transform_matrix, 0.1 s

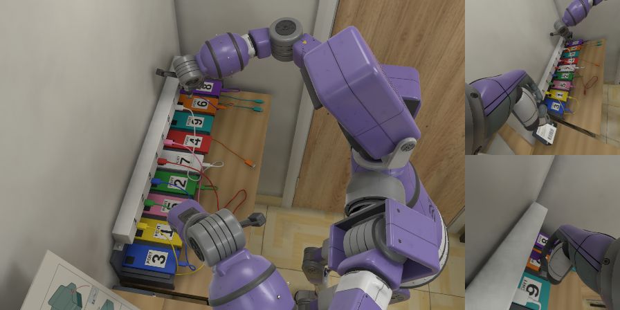R 562 -371 1006, 10 6 -99, -7 -100 -7, 0, tips 15 38 107, 20 52 109, 7 45 62, -11 43 55. L 391 233 1265, 0 0 -100, -71 70 0, 5, tips 17 -32 106, 18 -62 108, 6 -43 74, -10 -41 66. Base. Camera 256 595 2078, 10 -57 -82, -98 -17 0
right matrix: 0.993 -0.068 0.096 0.562 -0.074 -0.996 0.059 -0.371 0.091 -0.066 -0.994 1.006; gripper: 0.000; thumb: 0.015 0.038 0.107; index: 0.020 0.052 0.109; middle: 0.007 0.045 0.062; ring: -0.011 0.043 0.055
left matrix: -0.703 -0.711 -0.003 0.391 -0.711 0.703 -0.001 0.233 0.003 0.002 -1.000 1.265; gripper: 0.005; thumb: 0.017 -0.032 0.106; index: 0.018 -0.062 0.108; middle: 0.006 -0.043 0.074; ring: -0.010 -0.041 0.066
base: 0.000 0.000 0.000

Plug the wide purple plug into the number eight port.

right matrix: 0.993 -0.068 0.095 0.563 -0.074 -0.996 0.058 -0.371 0.091 -0.065 -0.994 1.006; thumb: 0.018 0.036 0.106; index: 0.019 0.057 0.107; middle: 0.006 0.044 0.070; ring: -0.010 0.041 0.062
left matrix: -0.703 -0.711 -0.003 0.391 -0.711 0.703 -0.001 0.233 0.003 0.001 -1.000 1.265; thumb: 0.018 -0.032 0.107; index: 0.017 -0.061 0.107
